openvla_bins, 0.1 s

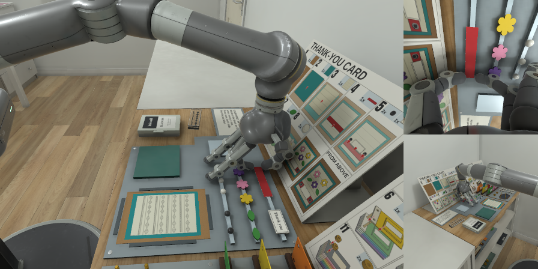R 141 86 627, -1 82 57, -100 3 -7, 18, tips 0 -22 158, 30 122 159, 0 19 160, -30 122 160. Base. Camera 436, 2 -82 -57

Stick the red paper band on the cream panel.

128 128 128 128 128 128 19 128 132 128 128 128 128 128 125 128 128 127 129 128 128 128
